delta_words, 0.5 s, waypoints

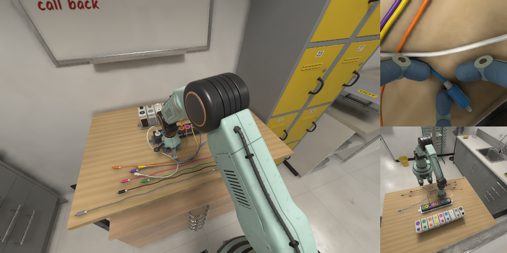R -94 645 459, 0 100 -1, -34 1 94, 30, tips 0 -24 132, 20 11 133, -20 11 133. Base. Camera 647, 0 70 72, 100 0 0

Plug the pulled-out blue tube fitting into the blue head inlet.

R right 3 up 27 away 9 tipaway 0 open 1t500501500i500500500m500500500 B500500500
